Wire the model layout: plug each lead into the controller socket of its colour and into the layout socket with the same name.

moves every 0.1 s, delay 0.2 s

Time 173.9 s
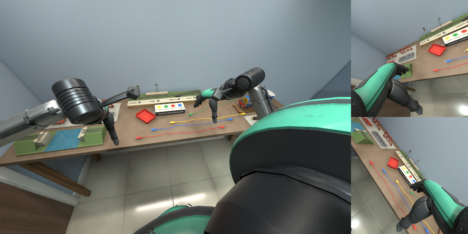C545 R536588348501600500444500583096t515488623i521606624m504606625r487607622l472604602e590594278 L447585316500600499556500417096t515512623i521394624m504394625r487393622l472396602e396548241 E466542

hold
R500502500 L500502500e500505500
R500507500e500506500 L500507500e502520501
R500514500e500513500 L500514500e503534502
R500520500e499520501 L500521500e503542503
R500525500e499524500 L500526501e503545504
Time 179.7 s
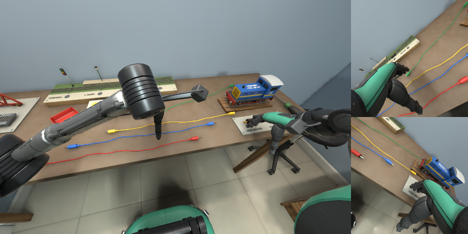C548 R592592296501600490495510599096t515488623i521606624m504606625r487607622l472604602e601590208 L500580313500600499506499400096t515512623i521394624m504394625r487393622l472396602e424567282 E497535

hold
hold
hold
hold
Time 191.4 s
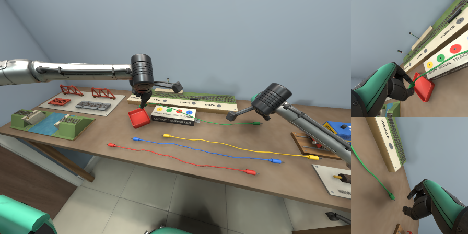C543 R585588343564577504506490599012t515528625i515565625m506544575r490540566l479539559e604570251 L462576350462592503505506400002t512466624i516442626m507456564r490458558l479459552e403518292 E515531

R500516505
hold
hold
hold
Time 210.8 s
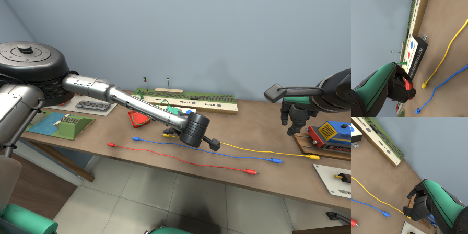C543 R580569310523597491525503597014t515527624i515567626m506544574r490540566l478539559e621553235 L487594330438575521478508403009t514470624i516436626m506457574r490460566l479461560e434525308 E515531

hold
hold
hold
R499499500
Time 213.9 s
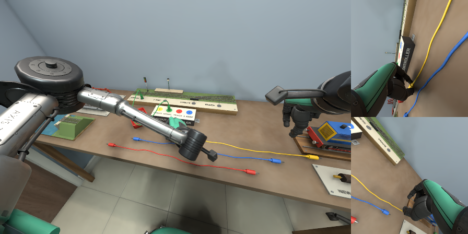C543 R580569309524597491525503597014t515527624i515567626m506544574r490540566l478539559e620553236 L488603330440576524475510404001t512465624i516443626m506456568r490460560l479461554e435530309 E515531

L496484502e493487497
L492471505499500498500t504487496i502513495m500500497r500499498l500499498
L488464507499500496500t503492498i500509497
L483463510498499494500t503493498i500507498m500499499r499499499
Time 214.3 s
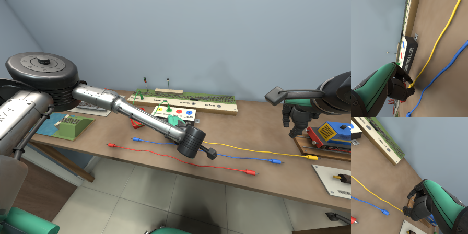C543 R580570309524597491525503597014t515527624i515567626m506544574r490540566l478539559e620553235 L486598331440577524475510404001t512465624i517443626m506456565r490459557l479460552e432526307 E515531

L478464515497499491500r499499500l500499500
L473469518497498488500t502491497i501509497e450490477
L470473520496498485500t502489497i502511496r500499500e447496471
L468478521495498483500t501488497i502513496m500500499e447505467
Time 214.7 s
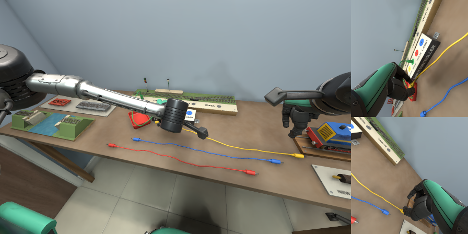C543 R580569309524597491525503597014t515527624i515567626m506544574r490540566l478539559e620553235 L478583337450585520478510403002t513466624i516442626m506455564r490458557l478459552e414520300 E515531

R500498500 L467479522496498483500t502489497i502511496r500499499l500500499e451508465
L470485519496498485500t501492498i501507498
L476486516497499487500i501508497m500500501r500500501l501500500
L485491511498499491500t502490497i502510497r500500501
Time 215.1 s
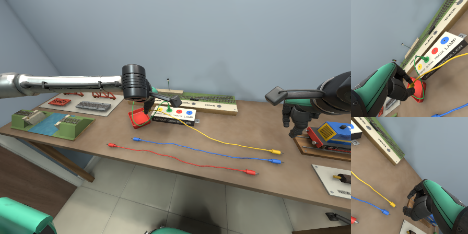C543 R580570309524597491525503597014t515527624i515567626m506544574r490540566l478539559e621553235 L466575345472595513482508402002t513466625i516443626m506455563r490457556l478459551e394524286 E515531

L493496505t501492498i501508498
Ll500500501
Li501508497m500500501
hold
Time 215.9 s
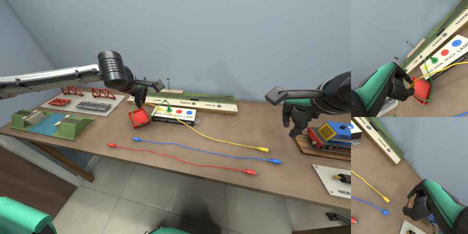C543 R580570309524597491525503597014t515527624i515567626m506544574r490540566l478539559e620553235 L462573348479597511484508402002t512466625i516443626m507455565r490457557l478459552e390525282 E515531

hold
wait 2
R498507501500501496500i500497499
R495515502500502492500t501505499i501493498m500500499r500500499
R493521504500503488500t500502500i500498500m501500500r499500500
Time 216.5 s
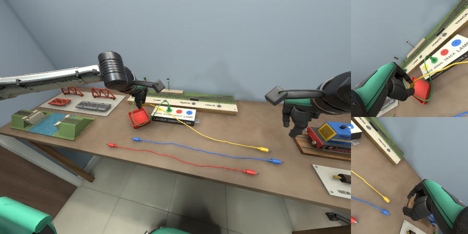C543 R580571310525596490526503597013t515527624i515566626m506544574r490540566l478539559e620554236 L462574348479597511484508402003t512466625i516443626m507455565r490457557l478459552e390525282 E515531

R492525505500504486500t500504499i500497499r500500499
R492528505500505484500t500508498i501492498m500500498r500500497l501500498
R491529504500504484500t500499500i500501500m499500501r501500500l501500500e487504522
R491528504500504485500t500497501r500500501e491485524
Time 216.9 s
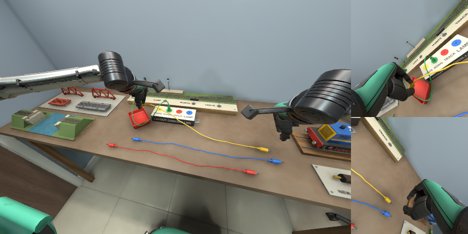C543 R578581311543590488532497595005t515532623i516560624m507543573r490540565l478539559e615558243 L462574348479597511484508402003t512466625i516443626m507455565r490457557l478459552e390525282 E515531

R492526504500504486500e491469528
R495521503500503488500e490467526
R497517502500503490500e489475522
R499510501e492486513
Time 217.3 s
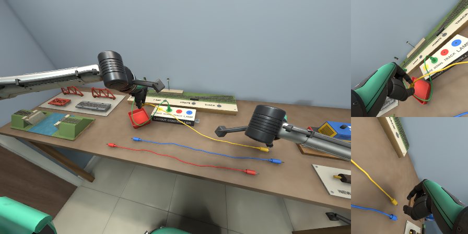C543 R575590313558580486535490593009t515530624i516563625m506544575r490540566l479539559e611549254 L462573348479597511484508402002t512466625i516443626m507455565r490457557l478459552e390525282 E515531

hold
R500500499
hold
R500501499499499500500
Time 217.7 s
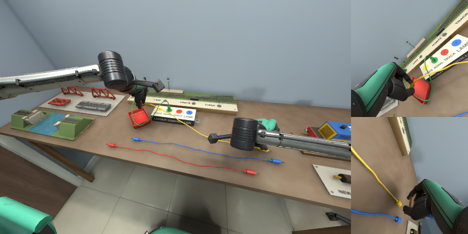C543 R575593314563576485537488592009t515529624i516563625m506544575r490540566l479539559e609545257 L462573348479597511484508402002t512466625i516443626m507455565r490457557l478459552e390525282 E515531

R499510498499496500500
R499519497499494500500 L500500500
R500521498500495500500
R500518499
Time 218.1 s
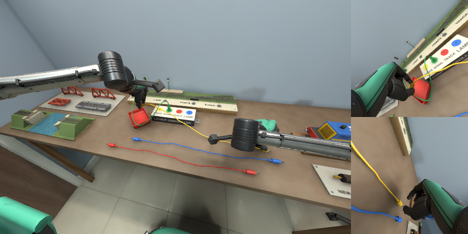C543 R575596313564576486533489594009t515529624i516563625m506544575r490540566l479539559e610547256 L462573348479597511484508402002t512466625i516443626m507455565r490457557l478459552e390525282 E515531

R500510499500499500500
hold
Rt503504501i500497501
hold
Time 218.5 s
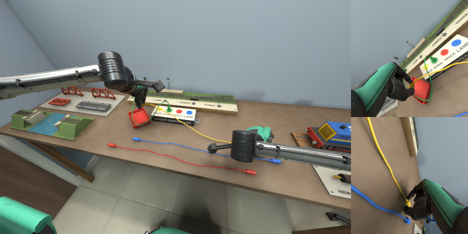C543 R575601313564576489530489595009t512530624i516563625m506544575r490540566l479539559e610549256 L462574348479597511484508402002t512466625i516443626m507455565r490457557l478459552e390525282 E515531

Rt503505500i500495500
Rt504506500i501493500
Rt504507500i501493500
Rt504504499i501496499m500500499
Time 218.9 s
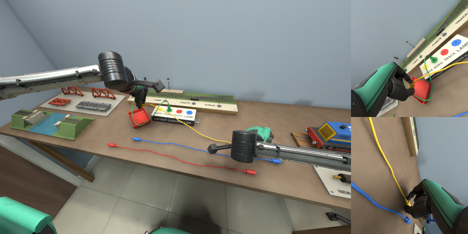C543 R575601313564576489530489595004t511533625i516559626m506544575r490540566l479539559e610549256 L462574348479597511484508402002t512466625i516443626m507455565r490457557l478459552e390525282 E515531

R502503500t504509497i501492496m500500498r500500499l500500499
Rt505514495i502487494m501500497r500500497l500500497
Rt505516495i503486494m501500497
Ri503486495m500500497r500500497l501500497
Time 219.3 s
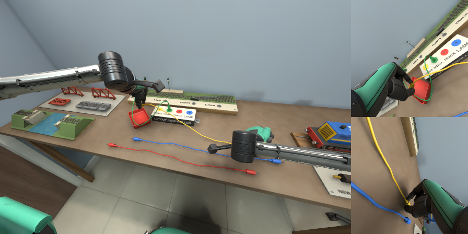C543 R575601313564576489530489595002t511534624i516558625m506544573r490540565l479539558e610549256 L462574348479597511484508402002t512466625i516443626m507455565r490457557l478459552e390525282 E515531

Ri502486495m500500497r500500497l501501498
Rm500500497l501501498
Rm500500497r500500497l500500498
R499496501500500502500 L501500501500500499500
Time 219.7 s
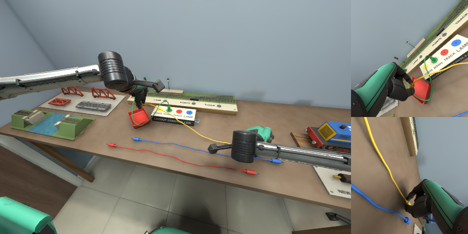C543 R575601313564576489530488595001t512535624i516558625m506544570r490540561l479540555e610549256 L462573348479597511484508402002t512466625i516443626m507455565r490457557l478459552e390525282 E515531

R497484503501500505500m500500497r500501497l500500498 L501501502499500497500
R494472509502501510500t504513496i502488496m500500497l500501498e505487497 L501501504498500494500
R490466513503501514500t502509498i501493498m500500497 L501502505498499492500
R486466518505501516500t501508498i501494498m500501498r499501499l500501499 L502503506498499491500
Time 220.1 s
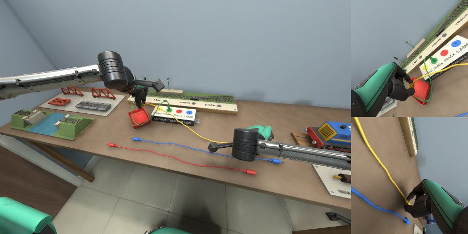C543 R573596315558580490531490595002t513534624i516557625m507544566r490541558l479540552e611546255 L462574348483598510484507401002t512466625i516443626m507455565r490457557l478459552e389526281 E515531

R484472521505501517500r499502500 L503503507497499489500
R483478524505501518500 L503503508497499488500
R482483526505501519500m500500501l500500501 L503504508497499488500t500492498r500501501
R481486527505501518500 L503505508497499488500
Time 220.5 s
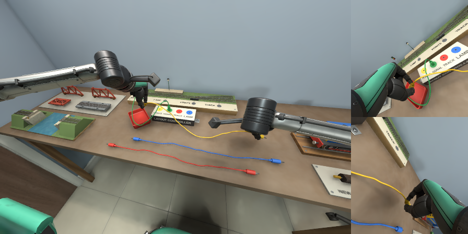C543 R566584323537593495534491594003t513534625i516558625m507545564r490542557l478541552e611543255 L464575351498600506487505401002t512466625i516443626m507455565r490457557l478459552e388528280 E515531

R481487527505501518500i501492498e494499507 L503505508497499488500
R481487527505501518500i501493498 L503504508497498488500
R481487527505501518500t501509497i501491497l501500500 L503504507497498488500
R481488526505501518500t501511497i502490497m500500499r500500499l501500499 L503505508497499488500t503492498i501507498
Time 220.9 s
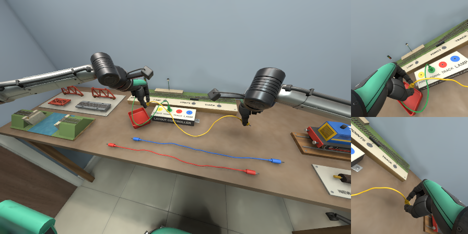C543 R557579335511599501537495593003t513534625i516558626m507545565r489543558l478541552e609543258 L466577355515599501489503401002t510466625i516443625m507455565r490458558l478459552e387530278 E515531

R481488526505501518500t502512496i502489496 L503504508497499488500
R481488526505501518500t502514496i502488496m500500498r500500498 L503504508497499489500
R481488526505501519500t502515495i502486495 L503504507497499489500
R482489527505502519500 L503505507497499488500
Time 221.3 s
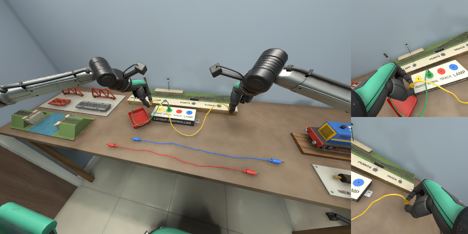C543 R547574346485599507539499592002t512534624i516558625m507545564r490543557l478541551e605546261 L468579358532595497492500400002t511466625i516443626m507455565r490458558l478459552e386531278 E515531

R481489527506502518500l500501500e491505507 L503505508497498488500
R481488526506501518500t503515495i502486495 L503506508497498488500
R481489526505501518500 L503505507497499488500
R481491527505501518500 L503506507497499488500
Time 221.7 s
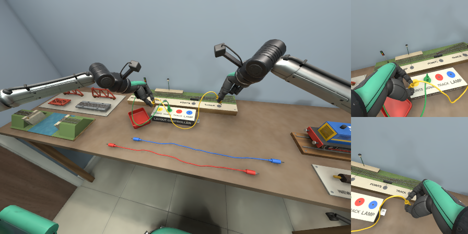C543 R538569358460590514540503591002t512535624i516558625m507545563r490543556l478542551e601548265 L470582361548588494493497400002t511466625i516443626m507455565r490458558l478459552e386533278 E515531

R480494528505501518500 L504505508497499488500
R479504528505501517500 L504506507497499488500e502501503
R478518528505502516500 L503505507497499489500
R480531524504502513500 L503504507497499490500
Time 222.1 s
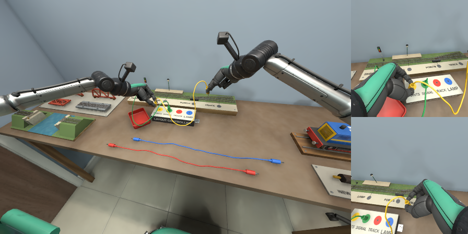C543 R529566370438576520539508592002t512535624i516558626m507545563r490543556l478542551e594553269 L472584364562578491494493400002t511466625i516443626m507455565r490458558l478459552e387534279 E515531

R485540519503501508500e484519503 L503504506497499490500
R490539513502500504500 L502504505498499492500t504492498
R493532507 L501503504499499494500
R495520504501501501500 L501501502499499496500
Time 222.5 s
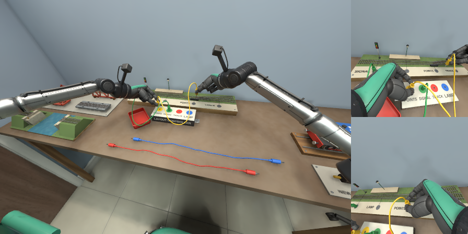C543 R522581379429566523539510592002t512535624i516558626m507545563r490543556l478542551e587560270 L474585367573568489494490401002t511466625i516443626m507455565r490458558l478459552e388536280 E515531

Rt502510497i502490497
R500502500t502507498i501493498
Rm500500501r500500501l500499501
Rm500500502
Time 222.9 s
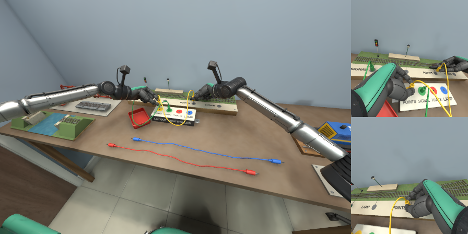C543 R521586380428565524540510591002t512535624i516558626m507545563r490543556l478542551e585563270 L474586368575565489495489401002t512466625i516442626m507455565r490458558l478459552e388537280 E515531

Rr500500501l501499501
hold
R501499498502500499500
R501500497505500499500
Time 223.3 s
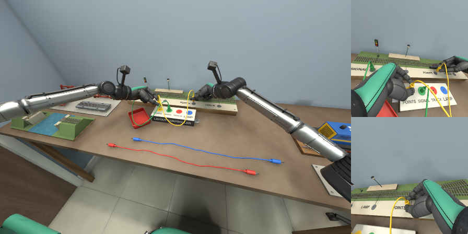C543 R521586380428566524540510591002t512534624i516558626m507545565r490543557l478541552e585563270 L474586367575565489495489401002t512466625i516442626m507455565r490458558l478459552e388537280 E515531

R501502498505500499500
R501503498503500499500
R501503499
R500505499
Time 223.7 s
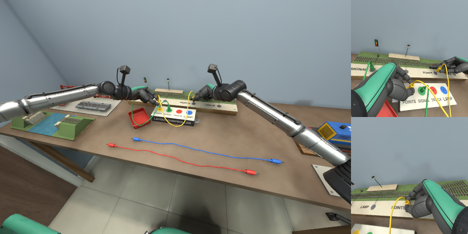C543 R521587380429565528540504592002t512534624i516558626m507545565r490543557l479541552e587565269 L474586367575565489495489401002t512466625i516442626m507455565r490458558l478459552e388537280 E515531

R500506500
hold
hold
R500502499t501510497i502491497
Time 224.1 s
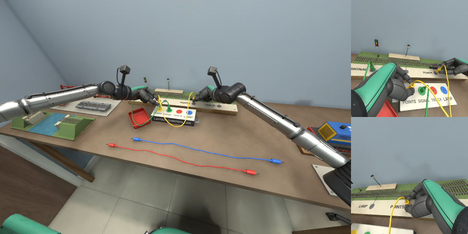C543 R521588380430565528540503592002t512534624i516558626m507545565r490543557l479541552e587565269 L474586367575565489495489401002t512466625i516442626m507455565r490458558l478459552e388537280 E515531

R500504499t502516495i503484494r500500501
R499508499t503525490i504476489
R499510499t505534484i506468482r500500499
R499511499t506538480i506465479m500500499l500501499
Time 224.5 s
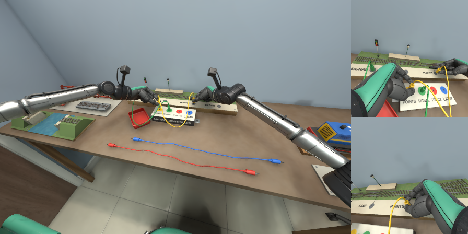C543 R521589380429565528540503592001t512535624i517557625m507545565r490542558l479541552e587566268 L474586368575565489495489401002t512466625i516442626m507455565r490458558l478459552e388537281 E515531

R500511499t507541477i507462475 Lt501492498
R500513499t508544473i508459471m500500498r500501499
R500514500t508544474
R500515500
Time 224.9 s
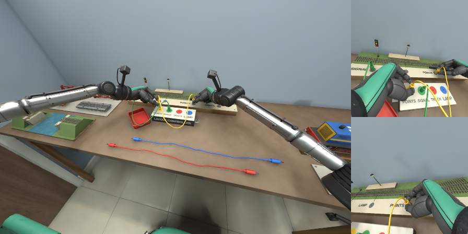C543 R521590380429564529540503592000t512537623i517557625m507545564r490543557l478542551e586567268 L474586368575565489495489401002t512466625i516442626m507455565r490458558l478459552e388537281 E515531

R500515500t510542475i509457471r500500499
R500516500
hold
hold
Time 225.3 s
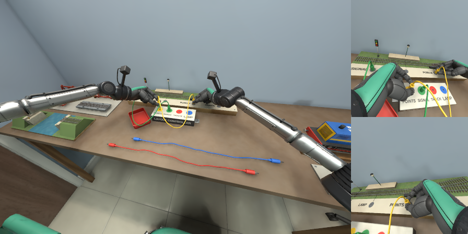C543 R521592380429564529540503592000t513538623i517559625m507545563r490543556l478542551e586568268 L474586368575565489495489401002t511466625i516442626m507455565r490458558l478459552e388537281 E515531

hold
hold
R499505500
R499500500
R498499500
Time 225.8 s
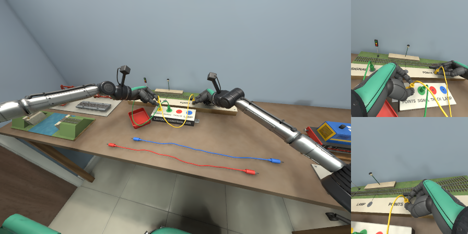C543 R521592380429564529540503592000t515539623i516559625m507545563r490543556l478542551e586568268 L474585368575565489495489401002t511466625i516442626m507455565r490458558l478459552e388537281 E515531

R498500500
hold
hold
R499500500500499500500
